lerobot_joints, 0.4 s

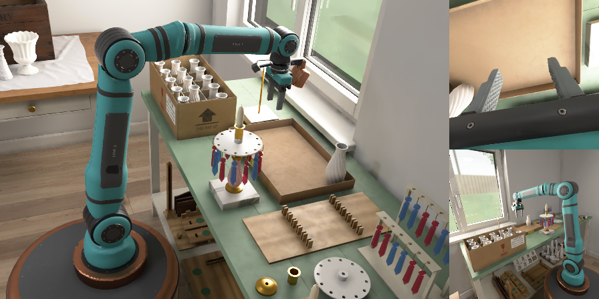R joints 4 3 94 1 82 6, 692 -45 215, 0 1 -100, 18 98 1, 64. Base. Camera -269 -1169 962, 47 69 -55, 85 -53 6
{"j1.pos": 4.3, "j2.pos": 3.5, "j3.pos": 94.4, "j4.pos": 0.6, "j5.pos": 82.2, "j6.pos": 6.1, "grip.pos": 58, "forward.pos": 0.0, "left.pos": 0.0, "turn_left.pos": 0.0}

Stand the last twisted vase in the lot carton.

{"j1.pos": 14.7, "j2.pos": 9.6, "j3.pos": 87.0, "j4.pos": 0.1, "j5.pos": 83.1, "j6.pos": -4.3, "grip.pos": 58, "forward.pos": 0.0, "left.pos": 0.0, "turn_left.pos": 0.0}
